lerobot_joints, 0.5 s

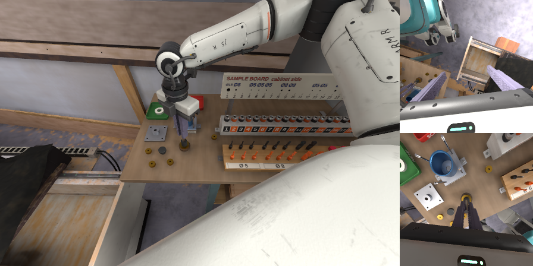R joints 115 27 -119 100 -70 70 129, 455 -119 106, 0 0 -100, -90 -43 0, 11. L joints -8 125 41 112 -46 101 -138, 318 305 344, 0 0 -100, 0 100 0, 128. Torso joints 345. Base. Head -26 50. Camera 139 -34 490, 57 -29 -77, -45 -90 0
{"right_j1.pos": 114.6, "right_j2.pos": 27.1, "right_j3.pos": -119.1, "right_j4.pos": 100.1, "right_j5.pos": -70.5, "right_j6.pos": 70.3, "right_j7.pos": 128.9, "right_grip.pos": 9, "left_j1.pos": -7.6, "left_j2.pos": 124.8, "left_j3.pos": 40.6, "left_j4.pos": 112.0, "left_j5.pos": -45.8, "left_j6.pos": 100.7, "left_j7.pos": -138.4, "left_grip.pos": 100, "t1.pos": 345.5, "forward.pos": 0.0, "left.pos": 0.0, "turn_left.pos": 0.0, "pan.pos": -26.5, "tilt.pos": 50.1}

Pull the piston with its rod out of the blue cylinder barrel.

{"right_j1.pos": 114.1, "right_j2.pos": 26.9, "right_j3.pos": -119.4, "right_j4.pos": 100.1, "right_j5.pos": -71.0, "right_j6.pos": 69.7, "right_j7.pos": 129.1, "right_grip.pos": 40, "left_j1.pos": -7.6, "left_j2.pos": 124.8, "left_j3.pos": 40.6, "left_j4.pos": 112.0, "left_j5.pos": -45.8, "left_j6.pos": 100.7, "left_j7.pos": -138.4, "left_grip.pos": 100, "t1.pos": 345.5, "forward.pos": 0.1, "left.pos": 0.0, "turn_left.pos": 0.0, "pan.pos": -26.5, "tilt.pos": 50.0}
